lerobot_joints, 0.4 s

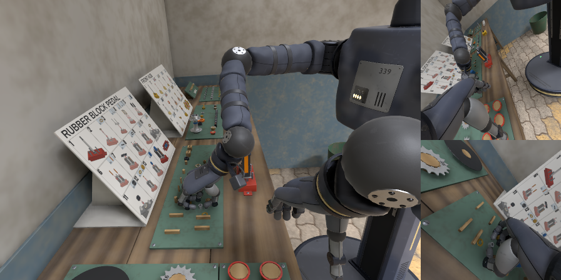R joints 94 6 -118 80 60 -74 96, 605 -27 3, -4 -17 -98, 97 -23 0, 9, tips 17 30 106, 18 64 108, 7 43 74, -10 40 66, -21 39 60. L joints 53 48 -30 92 99 -102 -59, 496 265 140, 1 0 -100, 11 99 0, 96, tips 15 12 123, 21 -106 124, 4 -106 125, -13 -107 122, -28 -104 102. Torso joints 638. Base. Camera 708 494 447, -24 -87 -42, -95 30 -7
{"right_j1.pos": 94.1, "right_j2.pos": 6.0, "right_j3.pos": -118.0, "right_j4.pos": 80.5, "right_j5.pos": 59.9, "right_j6.pos": -73.9, "right_j7.pos": 95.8, "right_grip.pos": 9, "right_thumb_x.pos": 17.3, "right_thumb_y.pos": 29.8, "right_thumb_z.pos": 106.5, "right_index_x.pos": 18.0, "right_index_y.pos": 64.2, "right_index_z.pos": 107.8, "right_middle_x.pos": 6.6, "right_middle_y.pos": 43.2, "right_middle_z.pos": 73.7, "right_ring_x.pos": -9.6, "right_ring_y.pos": 40.4, "right_ring_z.pos": 66.0, "right_little_x.pos": -21.0, "right_little_y.pos": 39.0, "right_little_z.pos": 59.8, "left_j1.pos": 52.6, "left_j2.pos": 48.1, "left_j3.pos": -29.8, "left_j4.pos": 92.4, "left_j5.pos": 99.4, "left_j6.pos": -102.4, "left_j7.pos": -59.0, "left_grip.pos": 100, "left_thumb_x.pos": 15.0, "left_thumb_y.pos": 12.0, "left_thumb_z.pos": 123.1, "left_index_x.pos": 21.1, "left_index_y.pos": -105.7, "left_index_z.pos": 124.2, "left_middle_x.pos": 4.0, "left_middle_y.pos": -106.2, "left_middle_z.pos": 125.3, "left_ring_x.pos": -12.6, "left_ring_y.pos": -106.9, "left_ring_z.pos": 121.5, "left_little_x.pos": -28.2, "left_little_y.pos": -104.4, "left_little_z.pos": 102.2, "t1.pos": 638.2, "forward.pos": 0.0, "left.pos": 0.0, "turn_left.pos": 0.0}

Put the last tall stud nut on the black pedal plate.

{"right_j1.pos": 94.1, "right_j2.pos": 6.0, "right_j3.pos": -118.1, "right_j4.pos": 80.5, "right_j5.pos": 60.0, "right_j6.pos": -73.9, "right_j7.pos": 95.8, "right_grip.pos": 1, "right_thumb_x.pos": 17.3, "right_thumb_y.pos": 34.8, "right_thumb_z.pos": 106.5, "right_index_x.pos": 17.9, "right_index_y.pos": 56.4, "right_index_z.pos": 107.8, "right_middle_x.pos": 5.8, "right_middle_y.pos": 43.2, "right_middle_z.pos": 72.9, "right_ring_x.pos": -9.7, "right_ring_y.pos": 40.5, "right_ring_z.pos": 66.0, "right_little_x.pos": -21.6, "right_little_y.pos": 38.8, "right_little_z.pos": 59.8, "left_j1.pos": 52.6, "left_j2.pos": 48.1, "left_j3.pos": -29.8, "left_j4.pos": 92.3, "left_j5.pos": 99.4, "left_j6.pos": -102.4, "left_j7.pos": -59.0, "left_grip.pos": 100, "left_thumb_x.pos": 15.0, "left_thumb_y.pos": 12.0, "left_thumb_z.pos": 123.1, "left_index_x.pos": 21.1, "left_index_y.pos": -105.7, "left_index_z.pos": 124.2, "left_middle_x.pos": 4.0, "left_middle_y.pos": -106.2, "left_middle_z.pos": 125.3, "left_ring_x.pos": -12.6, "left_ring_y.pos": -106.9, "left_ring_z.pos": 121.5, "left_little_x.pos": -28.2, "left_little_y.pos": -104.4, "left_little_z.pos": 102.2, "t1.pos": 638.2, "forward.pos": 0.0, "left.pos": 0.0, "turn_left.pos": 0.0}
